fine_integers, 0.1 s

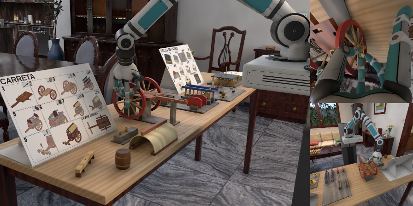R 670 134 936, 15 -30 -94, 95 31 6, 18, tips 0 -17 146, 106 -35 135, 10 14 147, -10 14 146, -112 -36 130. Base. Camera -82 1272 1276, 46 -85 -27, -88 -48 3
67029,13369,93631,16734,22806,-2139,1779,0,-1695,14624,10650,-3455,13486,992,1355,14664,-1003,1367,14621,-11219,-3612,12973,0,0,0

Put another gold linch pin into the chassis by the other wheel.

66763,14003,95008,17615,22194,-1761,1740,0,-1703,14623,10937,-3521,13205,1011,1327,14684,-971,1307,14649,-11255,-3695,12927,-1,-4,3
